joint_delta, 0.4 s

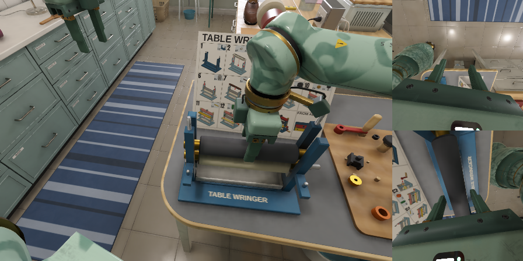R joints 109 7 -94 94 -115 105 124, 448 34 162, 0 0 -100, -95 -32 0, 58. L joints 141 64 -117 83 -120 127 -116, 497 463 286, -1 1 -100, 100 5 0, 54. Torso joints 262. Base. Head 25 49. Camera 170 33 494, 60 28 -75, 42 -91 0

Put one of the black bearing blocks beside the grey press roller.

R613501531452577576319500 B500500500
